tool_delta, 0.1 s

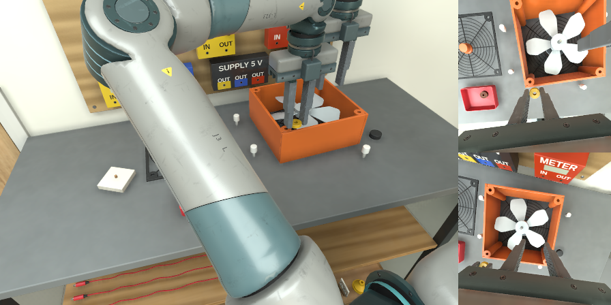R 243 386 707, 0 100 1, 96 0 29, 49. L 135 407 572, 0 100 0, 96 0 29, 27. Base. Camera 546, -3 66 75, 100 5 0

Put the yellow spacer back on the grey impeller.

R462564498500499500500 L551539478500501500473 B500500500
